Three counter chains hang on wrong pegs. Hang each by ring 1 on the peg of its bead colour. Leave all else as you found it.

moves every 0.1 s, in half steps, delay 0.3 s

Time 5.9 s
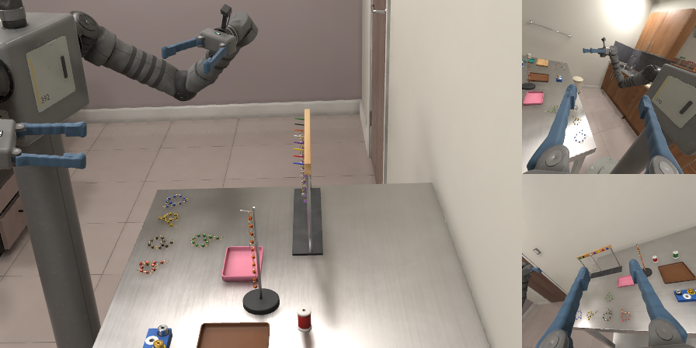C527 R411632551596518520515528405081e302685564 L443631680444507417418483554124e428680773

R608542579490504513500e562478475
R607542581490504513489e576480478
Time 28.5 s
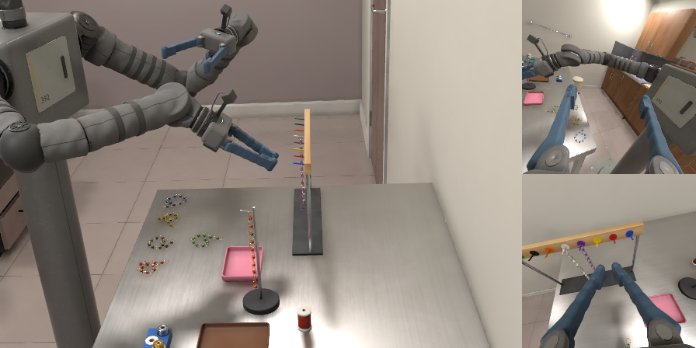C527 R499670596582556491489500401013e373635558 L443631680444507417418483554124e428680773

R454500360500508500500e424490464
R454500363500508500500
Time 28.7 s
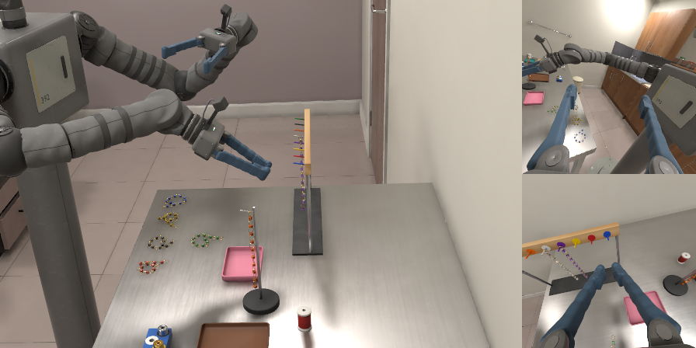C527 R495670584582556489486500401013e367635554 L443631680444507417418483554124e428680773

R453498365500510500500
R455498369500510500500
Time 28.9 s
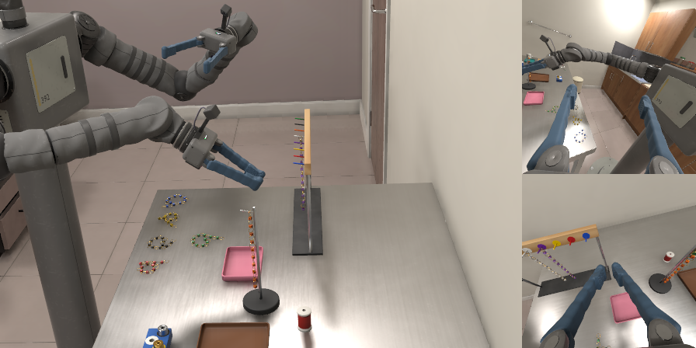C527 R491670572582556486484500401013e360635550 L443631680444507417418483554124e428680773

R459500380500508500500
R470500405500506500500
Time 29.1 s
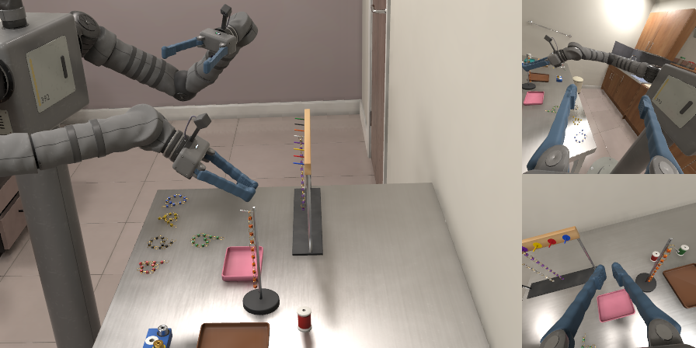C527 R487670561582556485481500402013e354634547 L443631680444507417418483554124e428680773

R477500434
R488500463
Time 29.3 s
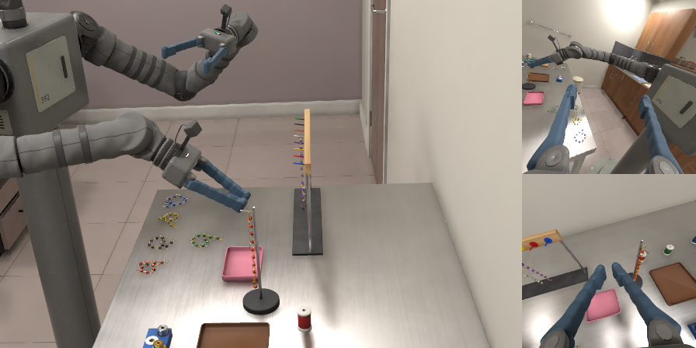C527 R483670549581556482478500402013e348634545 L443631680444507417418483554124e428680773

hold
hold
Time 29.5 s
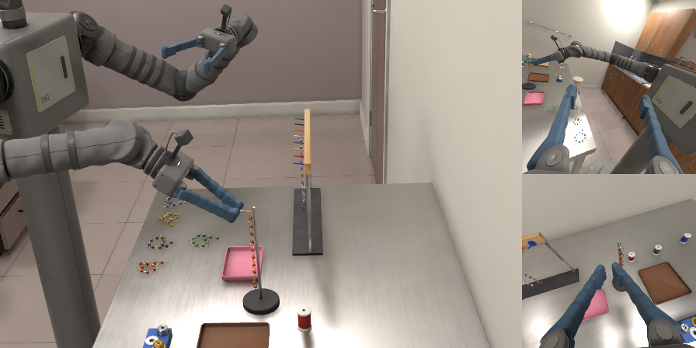C527 R480670540581556481477500403013e344634544 L443631680444507417418483554124e428680773

hold
hold
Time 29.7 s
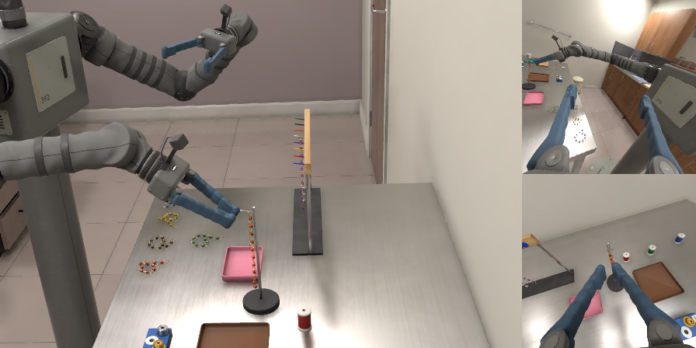C527 R479670536581556481476501403013e343634544 L443631680444507417418483554124e428680773

R508502496
R518502493499502502500
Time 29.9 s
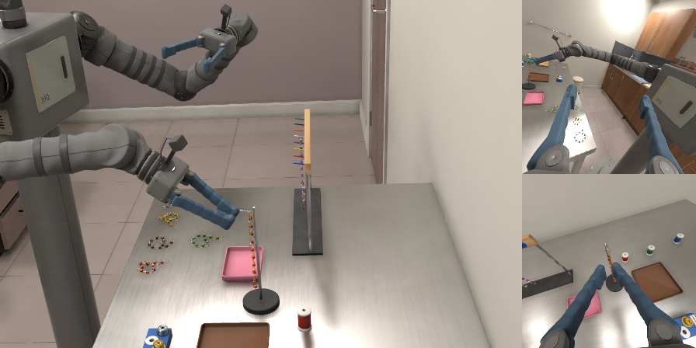C527 R479670536581556480476500403013e343634544 L443631680444507417418483554124e428680773

R530502490
R536502490
R533502490
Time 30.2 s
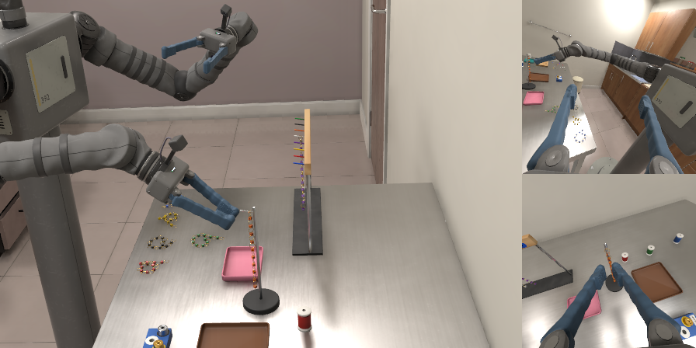C527 R479670536580556480476500403013e343634544 L443631680444507417418483554124e428680773

R526502492
R519500495
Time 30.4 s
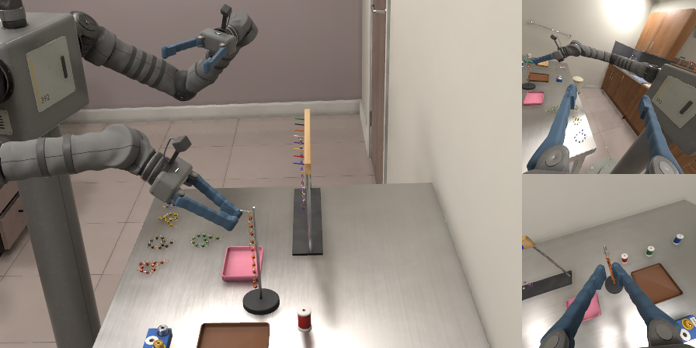C527 R481670535580556480475500403013e345634545 L443631680444507417418483554124e428680773

R512500497
hold
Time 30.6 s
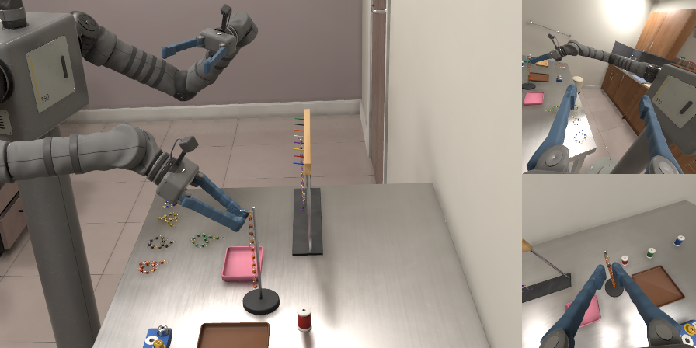C527 R484670534580557480475500403013e348634545 L443631680444507417418483554124e428680773

R503500500
hold
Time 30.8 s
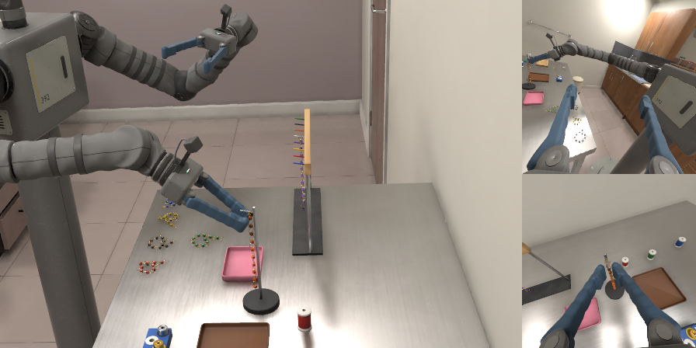C527 R486670533580557479475500403013e350634546 L443631680444507417418483554124e428680773

hold
R500500500500500500496
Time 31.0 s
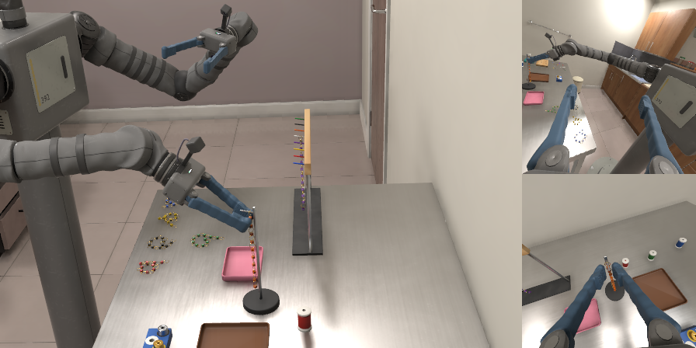C527 R487670533580557479475500403013e351634546 L443631680444507417418483554124e428680773

hold
hold
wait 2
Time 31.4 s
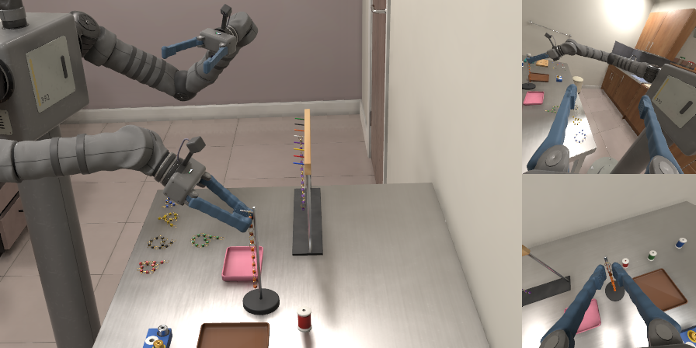C527 R487670533580556479475500403013e351634546 L443631680444507417418483554124e428680773

hold
hold
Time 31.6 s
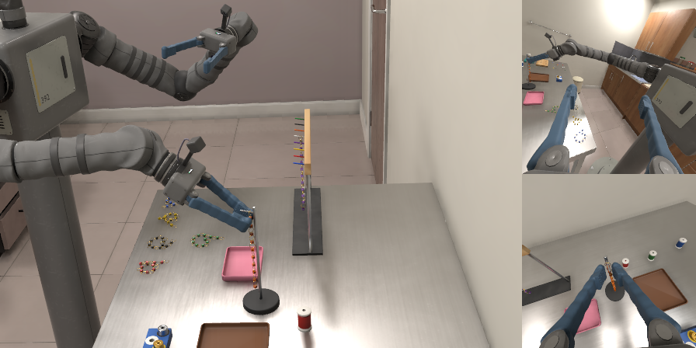C527 R487670533580556479475500403008e351634546 L443631680444507417418483554124e428680773

hold
hold
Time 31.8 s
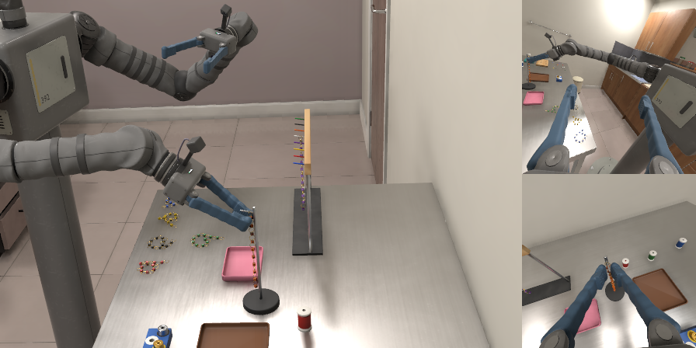C527 R487670533580556479475500403008e351634546 L443631680444507417418483554124e428680773

hold
R500500500500500500503
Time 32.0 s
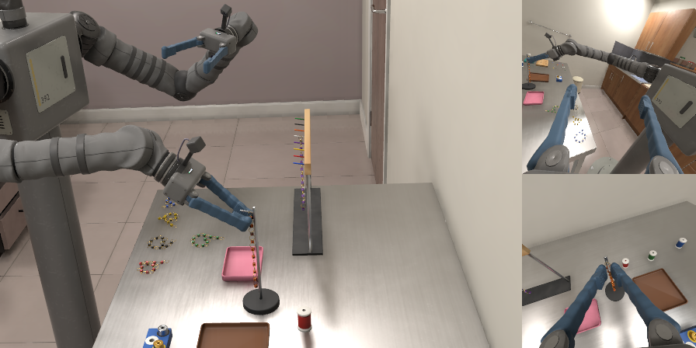C527 R487670533580556479475500403008e351634546 L443631680444507417418483554124e428680773

R500500500500500500503
R500500500500500500503
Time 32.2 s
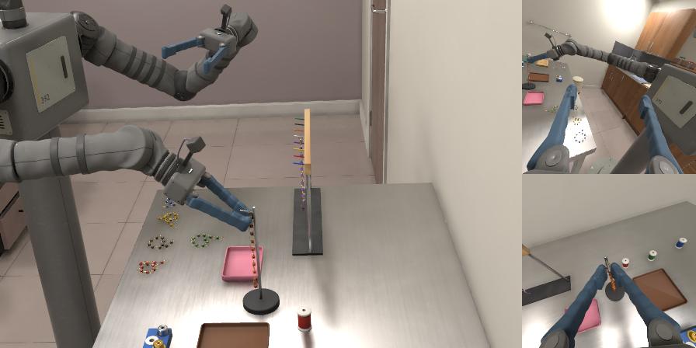C527 R487670533580556479475500403008e351634546 L443631680444507417418483554124e428680773

R500500500500500500503
R500500500500500500496
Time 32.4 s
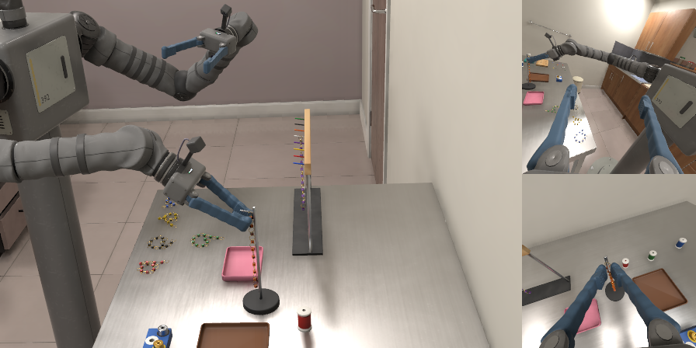C527 R487670533580556479475500403008e351634546 L443631680444507417418483554124e428680773

hold
hold
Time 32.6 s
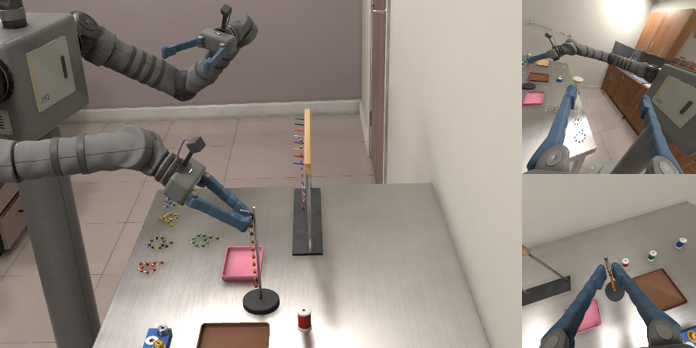C527 R487670533580556479475500403011e351634546 L443631680444507417418483554124e428680773

hold
hold
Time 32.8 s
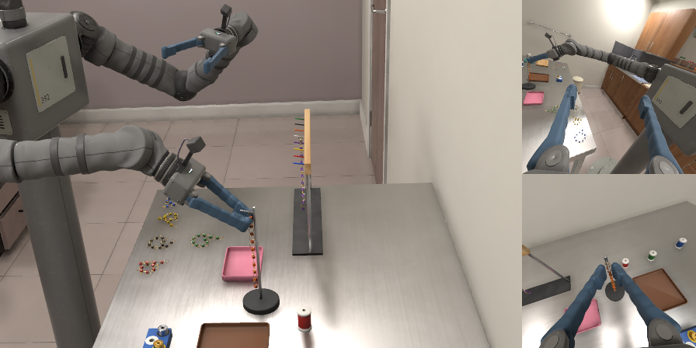C527 R487670533580556479475500403011e351634546 L443631680444507417418483554124e428680773

hold
hold
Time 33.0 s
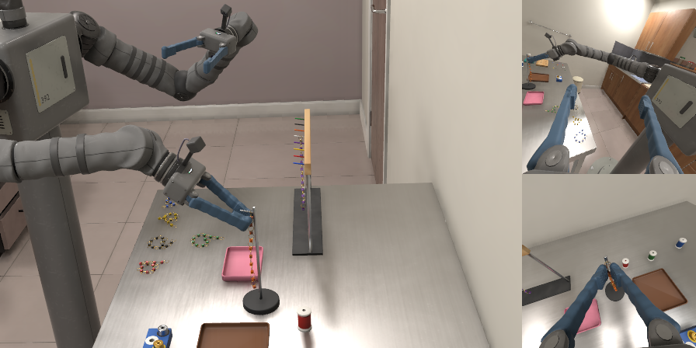C527 R487670533580556479475500403005e351634546 L443631680444507417418483554124e428680773

R498498499
R496494499e494490498
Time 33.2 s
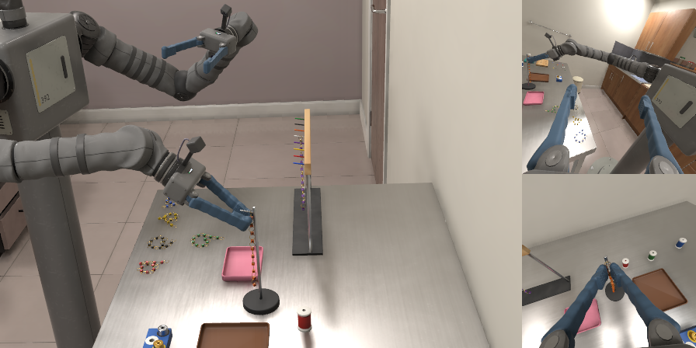C527 R487670533580556479475500403005e351634546 L443631680444507417418483554124e428680773

R487492500
R479492501
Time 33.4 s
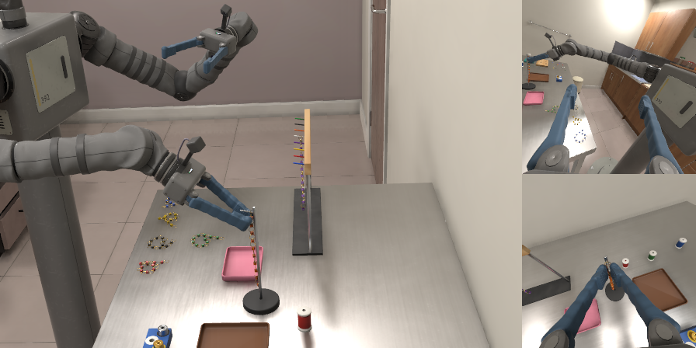C527 R487670533580556479475500403005e351634546 L443631680444507417418483554124e428680773

R466492504
R456492504
